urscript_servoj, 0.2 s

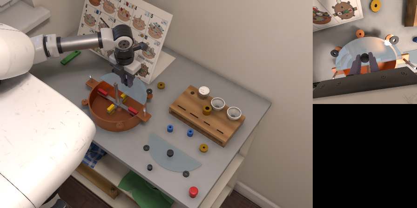R joints -74 89 90 117 91 90 138, 660 115 925, 0 0 -100, -1 -100 0, 22. Torso joints 673. Base. Camera 10 -496 1949, 49 36 -80, 59 -80 1
servoj([-1.2903, 1.5493, 1.5697, 2.0454, 1.5897, 1.5792, 2.4004])
rq_move(203)
set_torso([0.673])
set_base([0.000, 0.000, 0.0000])

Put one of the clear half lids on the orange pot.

servoj([-1.2903, 1.5459, 1.5759, 2.0451, 1.5955, 1.5751, 2.4005])
rq_move(255)
